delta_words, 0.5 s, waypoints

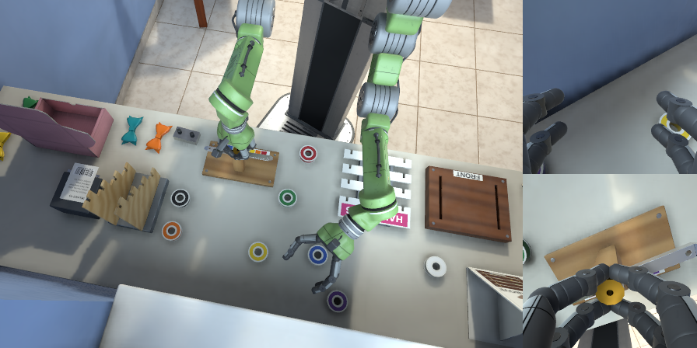R -60 872 410, 0 100 0, -85 0 52, 0, tips 19 -6 146, 18 6 145, -18 7 146, -18 -6 146. L 114 881 82, -66 50 -57, -65 0 76, 87, tips 18 52 147, 18 -52 147, -18 -51 147, -18 51 147. Base. Camera 1013, 1 93 36, 100 -1 0

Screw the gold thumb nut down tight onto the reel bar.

R up 1 near 1 ccw 58 open 17t500490501i500510501m500510501r500489501 L right 0t500499499i500500500m500500500r500500500 B500500500
